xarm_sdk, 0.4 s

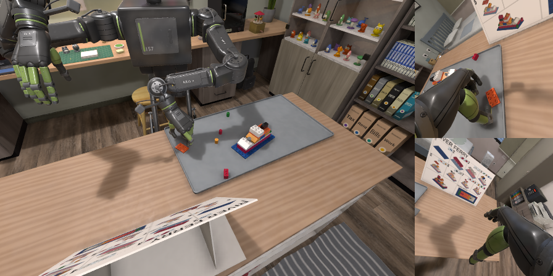R 485 -264 1115, 0 0 -100, 100 0 0, 96, tips 15 -12 123, 21 106 124, 4 106 125, -13 107 122, -28 104 102. L 481 46 847, 0 1 -100, -73 -68 -1, 34, tips 16 -13 110, 15 -80 111, 6 -44 74, -10 -41 66, -22 -39 59. Base. Camera 1009 51 1390, -69 13 -71, 17 99 1
right.set_servo_cartesian([485.1, -263.5, 1114.8, -179.9, -0.1, 90.0])
right.set_gripper_position(850)
right.move_thumb(15.0, -12.0, 123.1)
right.move_index(21.1, 105.6, 124.2)
right.move_middle(4.0, 106.3, 125.3)
right.move_ring(-12.5, 106.7, 121.6)
right.move_little(-28.1, 104.4, 102.2)
left.set_servo_cartesian([480.7, 45.9, 846.7, -179.6, 0.2, -47.2])
left.set_gripper_position(301)
left.move_thumb(15.7, -12.9, 110.5)
left.move_index(15.1, -80.4, 111.3)
left.move_middle(6.4, -43.5, 74.4)
left.move_ring(-9.9, -40.6, 65.6)
left.move_little(-21.5, -38.5, 59.3)
base.move(0.0, 0.0, 0.0)

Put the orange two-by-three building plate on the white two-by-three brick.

right.set_servo_cartesian([485.0, -262.2, 1115.4, -179.9, 0.0, 90.0])
left.set_servo_cartesian([480.1, 45.0, 832.6, -179.9, 0.0, -47.3])
left.set_gripper_position(303)
left.move_thumb(15.7, -12.3, 110.7)
left.move_index(14.9, -80.3, 111.3)
left.move_middle(6.4, -43.5, 74.5)
left.move_ring(-10.0, -40.6, 65.7)
left.move_little(-21.3, -38.6, 59.3)
